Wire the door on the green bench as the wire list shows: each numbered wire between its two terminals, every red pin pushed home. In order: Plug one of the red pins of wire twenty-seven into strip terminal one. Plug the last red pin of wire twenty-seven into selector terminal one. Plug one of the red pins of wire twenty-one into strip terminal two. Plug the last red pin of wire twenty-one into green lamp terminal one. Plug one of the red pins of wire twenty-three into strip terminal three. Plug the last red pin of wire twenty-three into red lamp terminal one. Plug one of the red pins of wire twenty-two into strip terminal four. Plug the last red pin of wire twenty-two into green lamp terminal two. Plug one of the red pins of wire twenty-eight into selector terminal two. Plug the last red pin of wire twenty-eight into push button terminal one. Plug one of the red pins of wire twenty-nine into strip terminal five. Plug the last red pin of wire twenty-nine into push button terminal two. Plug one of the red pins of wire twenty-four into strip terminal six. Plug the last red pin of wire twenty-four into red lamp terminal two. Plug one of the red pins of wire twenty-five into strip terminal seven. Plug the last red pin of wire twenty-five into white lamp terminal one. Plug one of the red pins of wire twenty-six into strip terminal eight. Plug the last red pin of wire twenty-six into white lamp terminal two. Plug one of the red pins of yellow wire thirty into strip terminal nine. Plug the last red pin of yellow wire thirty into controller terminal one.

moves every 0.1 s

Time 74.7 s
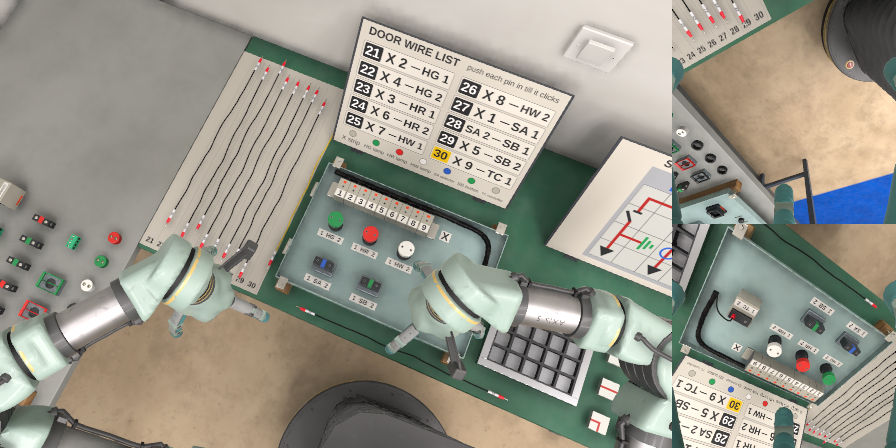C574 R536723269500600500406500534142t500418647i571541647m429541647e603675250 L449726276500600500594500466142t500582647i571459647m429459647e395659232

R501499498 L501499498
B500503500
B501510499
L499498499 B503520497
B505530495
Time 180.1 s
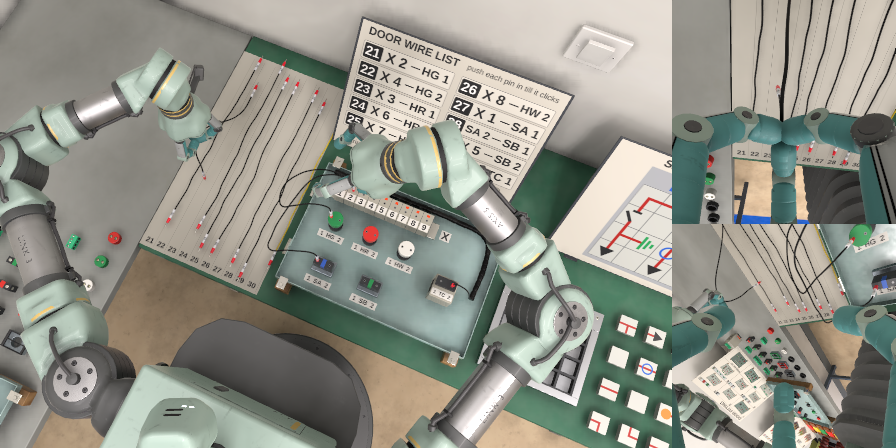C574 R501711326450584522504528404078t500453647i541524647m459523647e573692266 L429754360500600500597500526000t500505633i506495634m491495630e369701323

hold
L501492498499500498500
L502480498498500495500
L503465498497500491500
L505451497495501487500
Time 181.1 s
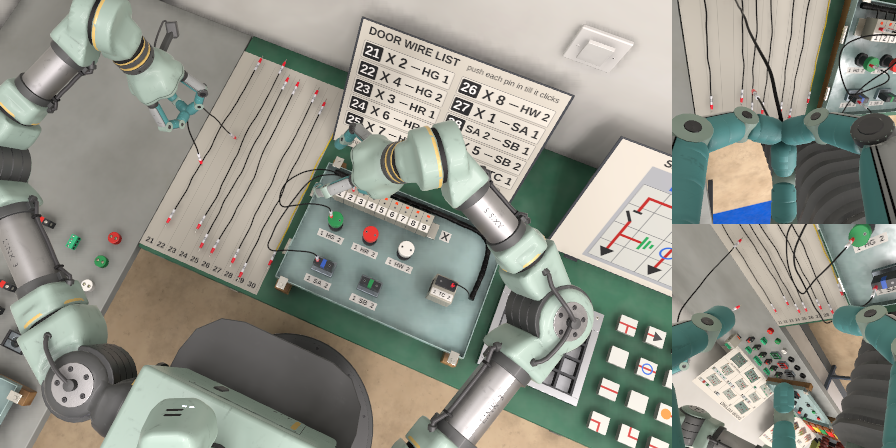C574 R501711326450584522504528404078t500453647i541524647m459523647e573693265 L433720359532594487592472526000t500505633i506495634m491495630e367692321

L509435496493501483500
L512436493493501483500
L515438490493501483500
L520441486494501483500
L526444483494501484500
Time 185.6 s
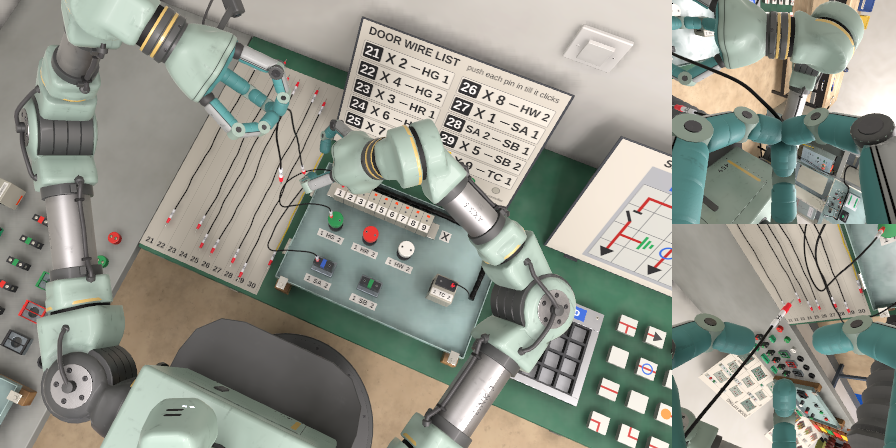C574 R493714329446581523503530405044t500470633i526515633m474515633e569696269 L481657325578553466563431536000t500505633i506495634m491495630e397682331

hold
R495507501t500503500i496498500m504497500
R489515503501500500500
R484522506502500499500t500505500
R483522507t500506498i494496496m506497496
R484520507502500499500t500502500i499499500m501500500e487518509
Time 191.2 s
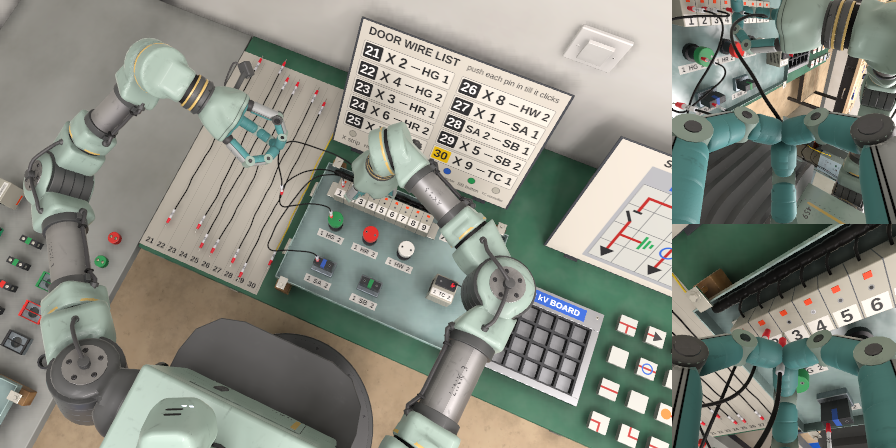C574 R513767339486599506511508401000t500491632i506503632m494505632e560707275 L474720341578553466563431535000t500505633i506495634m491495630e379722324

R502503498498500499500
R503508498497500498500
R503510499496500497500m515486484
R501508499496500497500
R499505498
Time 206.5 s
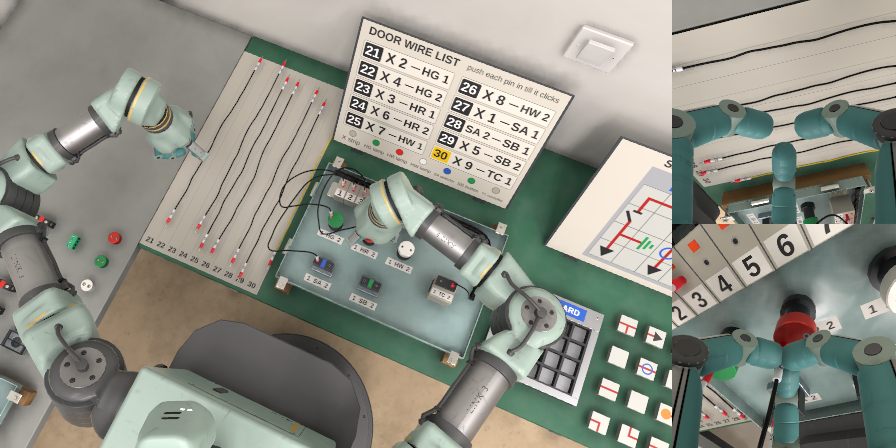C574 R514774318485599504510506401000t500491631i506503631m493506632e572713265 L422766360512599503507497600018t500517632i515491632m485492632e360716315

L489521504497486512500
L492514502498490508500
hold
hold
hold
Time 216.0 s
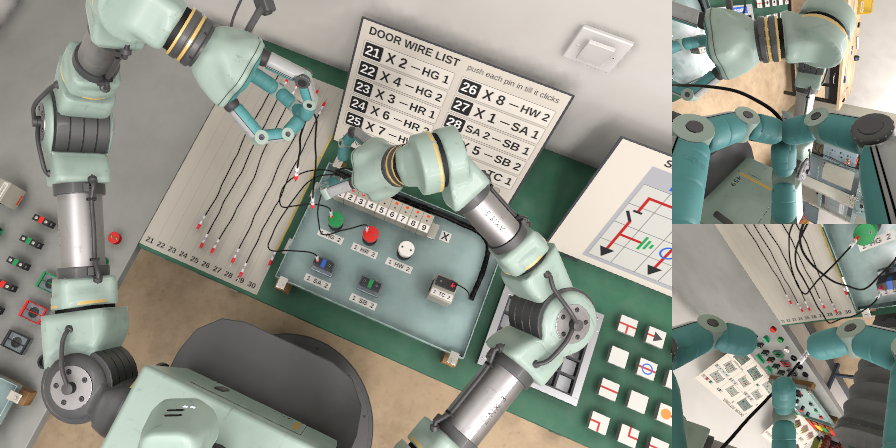C574 R500713326447582523503529404038t500471632i522513631m477513631e574694265 L490654322578553466561423520000t500505633i506495634m491495631e404679331

R494501501501500501500 L500499498
R496500500i502501500
hold
hold
hold
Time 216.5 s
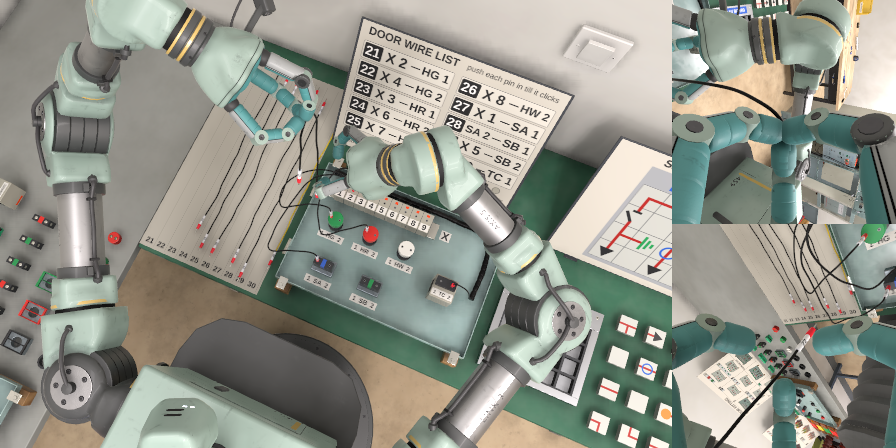C574 R498714327446581523503529404043t500470633i526515632m475515633e573695266 L490655322578553466561423520000t500505633i506495634m491495631e404680331

hold
hold
hold
hold
hold
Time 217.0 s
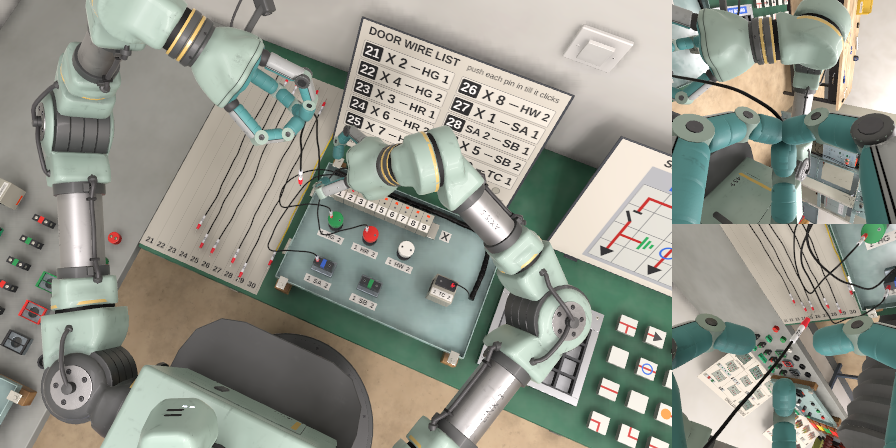C574 R498714327446581523503529404043t500470633i526515632m475515633e573695266 L490655322578553466561423520000t500505633i506495634m491495631e404680331

hold
hold
hold
hold
hold
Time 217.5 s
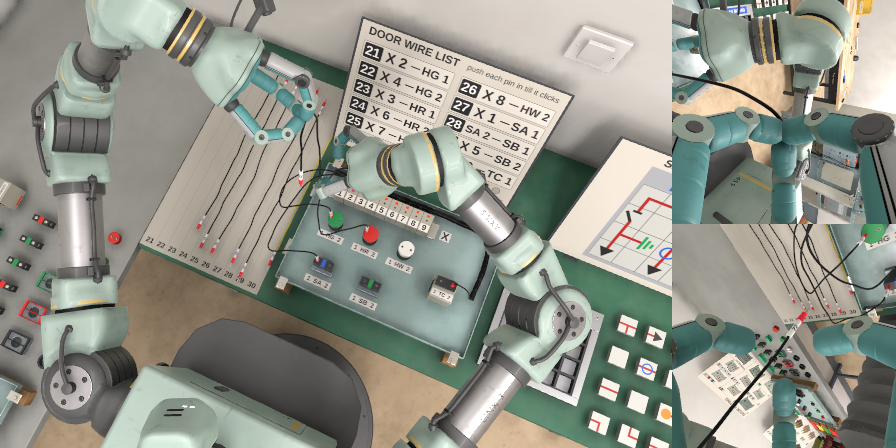C574 R498714327446581523503529404043t500470633i526515632m475515633e573695265 L490655322578553466561423520000t500505633i506495634m491495631e404680331

hold
hold
hold
hold
hold
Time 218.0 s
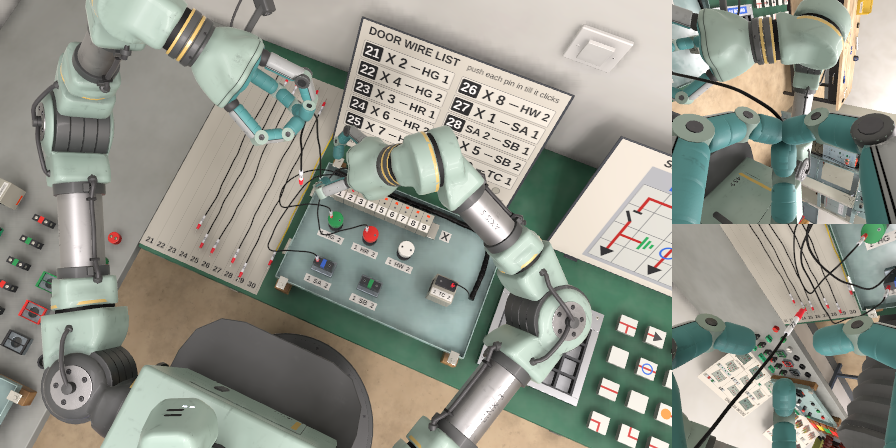C574 R498714327446581523503529404043t500470633i526515632m475515633e573695265 L490655322578553466561423520000t500505633i506495634m491495631e404680331

hold
hold
hold
hold
hold
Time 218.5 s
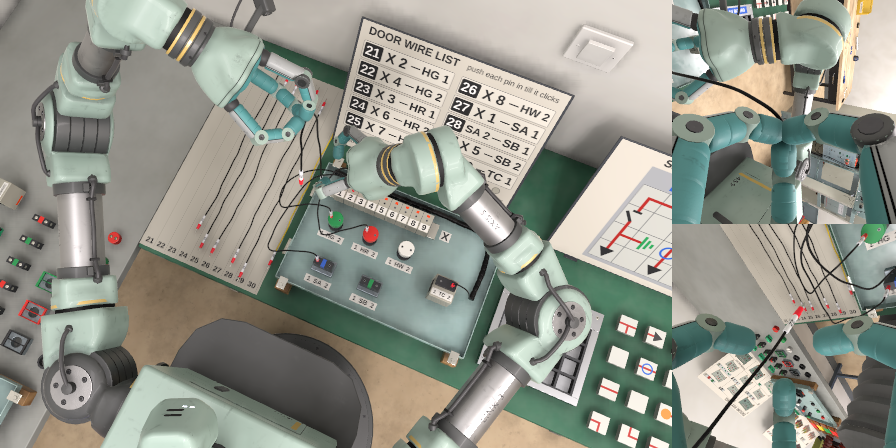C574 R498714327446581523503529404043t500470633i526515632m475515633e573695265 L490655322578553466561423520000t500505633i506495634m491495631e404680331

R496510498501500501500t500505500i496497500m504498500
R493521498502500501500
R489527499503500501500t500503499i498499499m503498499
R488524501503500501500t500508496i490495495m510494494
R485519503t500502499i496498499m504497498
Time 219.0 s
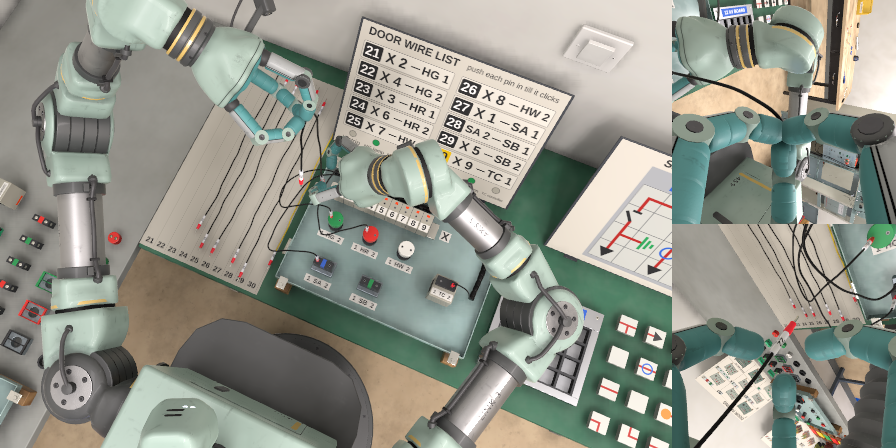C574 R495723327445579526502532405027t500478631i519511630m482510630e573701266 L490655322578553466561423520000t500505633i506495634m491495631e404680331

R485514504t500506497i490494495m510494495
R489508503t500496502i504502503m495503503
hold
hold
hold
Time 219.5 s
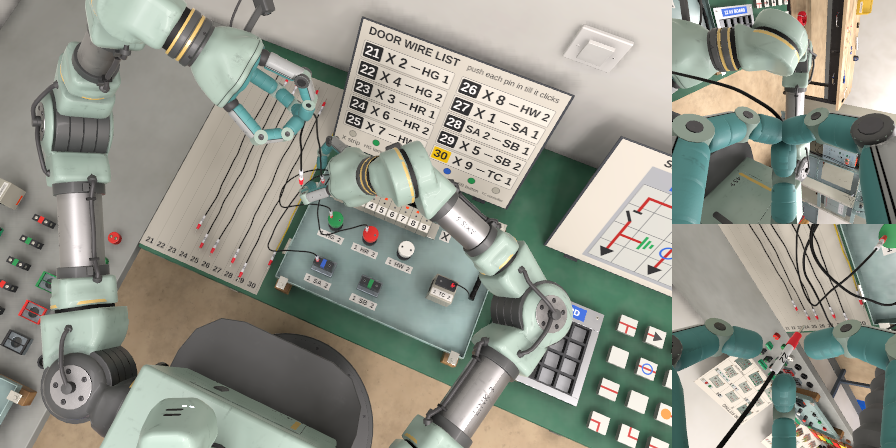C574 R491726329445579526502533405033t500475632i521512632m479512632e571704268 L490655322578553466561423520000t500505633i506495634m491495631e404680331

hold
hold
R500499501t500503500i498499500m503498500
R500499502t500506498i495497497m505497497
R500499502t500504500i497498500m502499500
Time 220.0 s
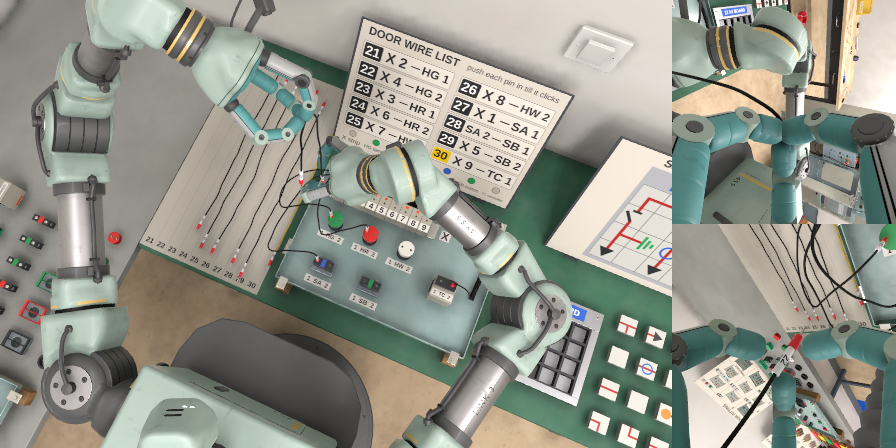C574 R491726329445579526502532405026t500479632i518511631m482511631e570704268 L490655322578553466561423520000t500505633i506495634m491495631e404680331

Rt500504501i496498501m503498501
Ri497498501
Rt500503500i496498500m504498500
Rt500504500i496497500m504498500
Rt500504500i496498500m504498500
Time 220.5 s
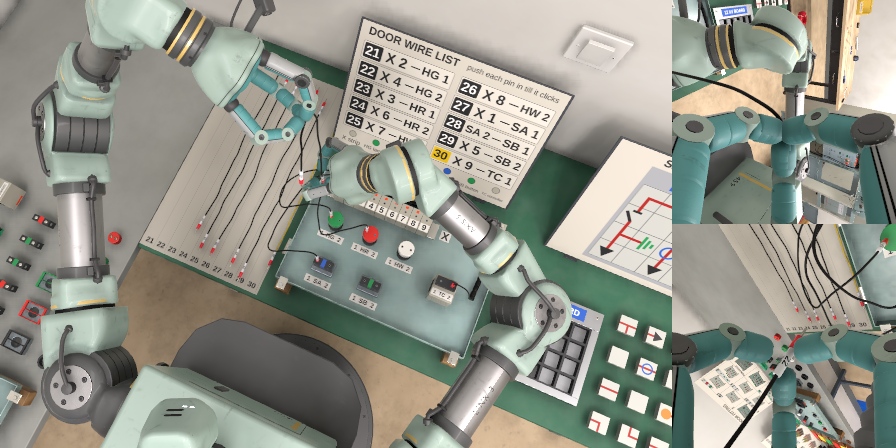C574 R491726330445579526502533405016t500484633i514508633m485508632e570704268 L490655322578553466561423520000t500505633i506495634m491495631e404680331

Rt500504500i496498500m504498500
Rt500504500i496498500m504497500
Rt500504500i496497500m504497500
Rt500505500i496497500m504497500
Rt500505500i496497500m505498500
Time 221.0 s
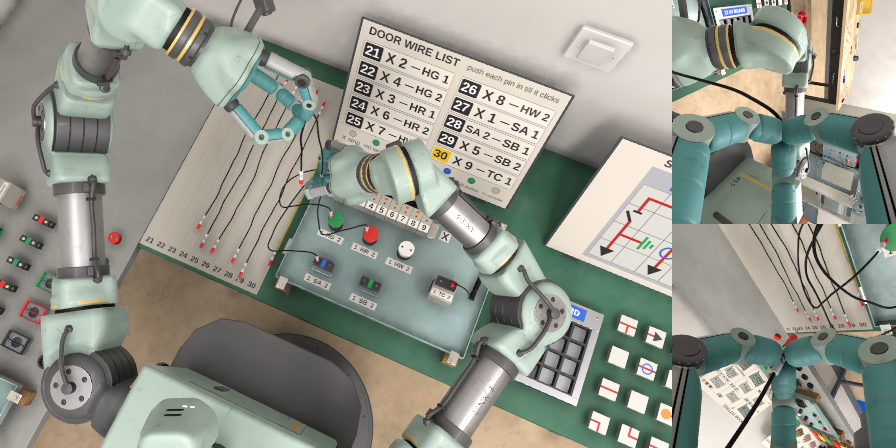C574 R491726330445579526502533405004t500490633i508504633m491505633e570704268 L490655322578553466561423520000t500505633i506495634m491495631e404680331

Rt500499500i495498500m500500499
Rt500505496i494497495m506496494
Rt500512490i486492486m515490486
Rt500517486i482489480m521487480
R502500499500500499500t500513491i486492486m517489486 L501501499
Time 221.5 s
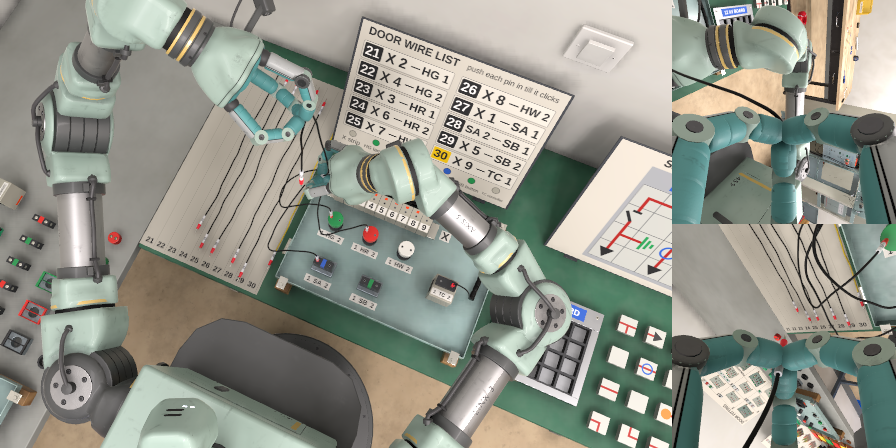C574 R491726330445579526502533405000t500491632i505503632m492505631e570704268 L490655322578553466561423520000t500505633i506495634m491495631e404680331

R510505501498500496500 L503510503
R520510504496501491500 L505521508
R529514507494501488500t500513490 L506530512
R532515508493500486500 L507534514
R533517508493500486500 L507536514
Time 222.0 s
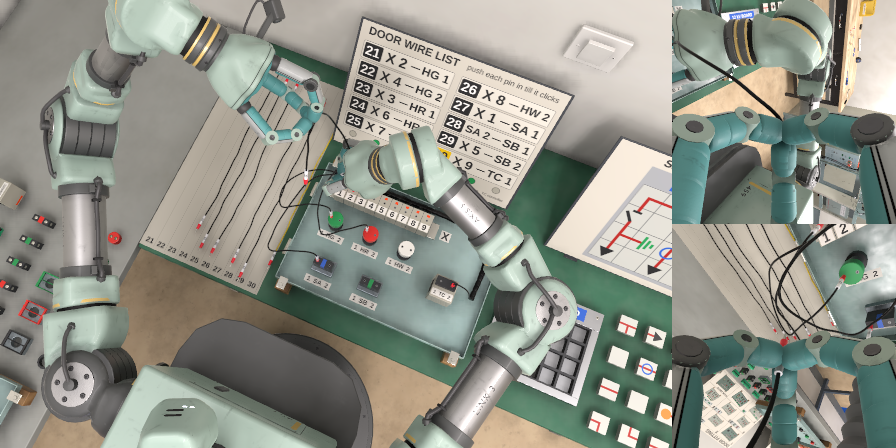C574 R502732332457588520506525403000t500491632i505503632m492505632e570699268 L492666327578553466561423520000t500505633i506495634m491495631e403686332

R533517508493500485500 L507537514
R531520507494500485500 L505538513
R529522506494500486500 L503541512
R524527505494500488500 L498546511
R519531504495501490500 L493550510
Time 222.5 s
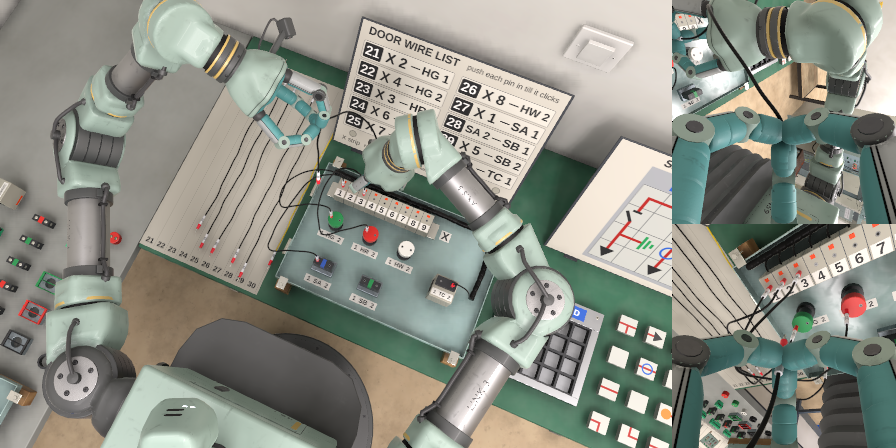C574 R515743336476597510510513401000t500491632i505503632m492505632e567694270 L493684333578553466561423520000t500505633i506495634m491495631e401699333

R513535502497501493500 L486554509
R507538501498500495500 L481555508
R504539500498500496500m516488485e494525505 L478557506e473541489
R502538499499500496500 L477556505
R503536499499500497500 L478553505
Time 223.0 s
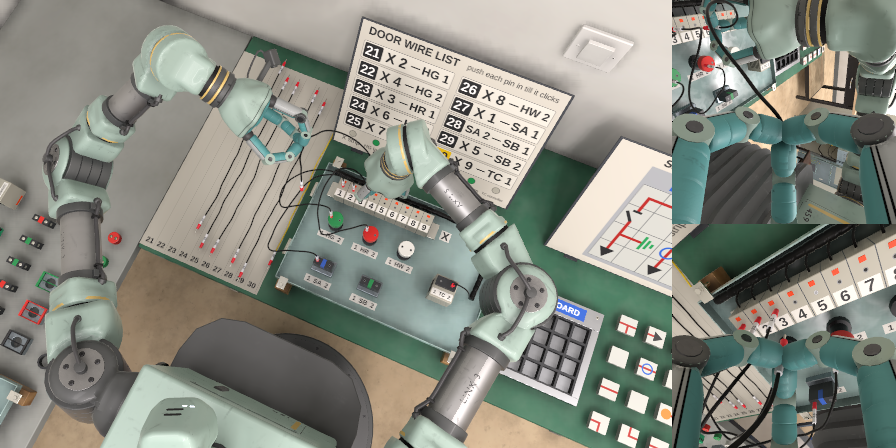C574 R518760337484598507510509401000t500491632i505503632m492505632e565702272 L484710337578553466561423520000t500505633i506495634m491495631e389716329

R502531499499500498500 L481545505
R502520498 L488529502
R501509498500500499500 L494513500
L499502498
hold
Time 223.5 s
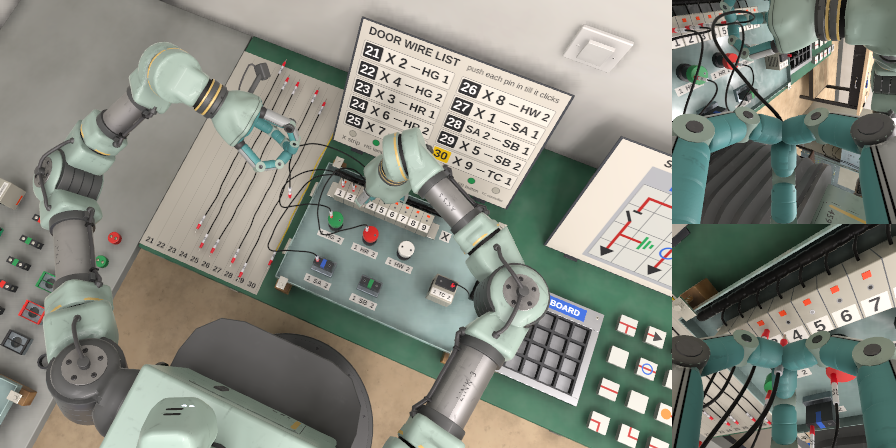C574 R519767337486599506511508401000t500491632i505503632m492505632e564706272 L480720339578553466561423520000t500505633i506495634m491495631e382723326

hold
hold
hold
R502503500
R504507500500500499500m516487485
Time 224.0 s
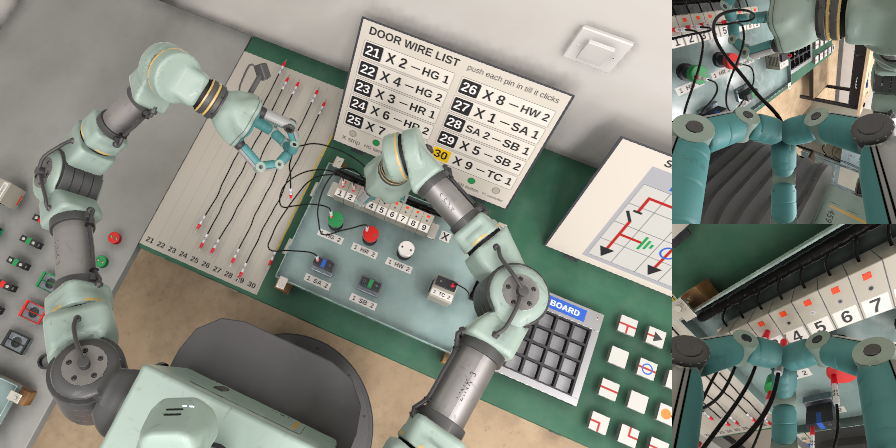C574 R519768337486599506511508401000t500491632i505503632m492505632e564707273 L480720339578553466561423520000t500505633i506495634m491495631e382723326

R503509500
R501508499500500499500
R499505498
R498504497
R498503497
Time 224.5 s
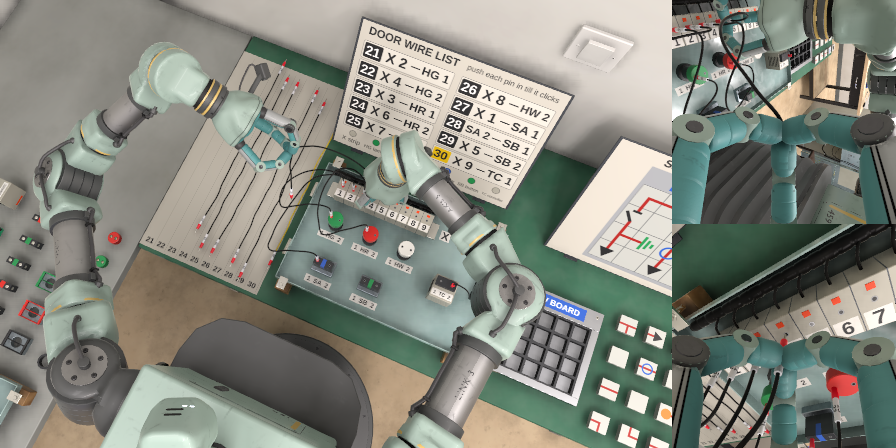C574 R519771337487599506511507401000t500491632i505503632m492505632e563708273 L480720339578553466561423520000t500505633i506495634m491495631e382723326

R498503497
R499503498
R500504498
R501506499
R501509498t500515488i484491485m518485482
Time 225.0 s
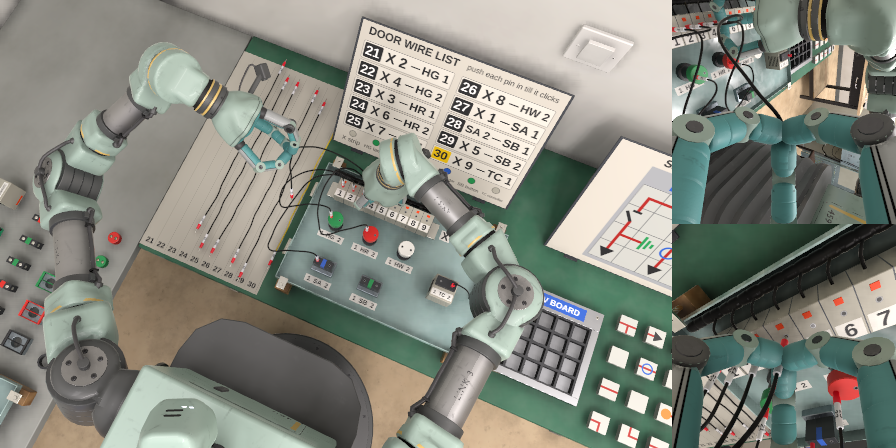C574 R519773337487599506511508401000t500491632i505503631m491505632e563710273 L480720339578553466561423520000t500505633i506495634m491495631e382723326

R501513498t500517486i482490483m520485479
R501516498t499518484i481489480m522484476
R502516498
Rt500518485i480488478m524487476
hold
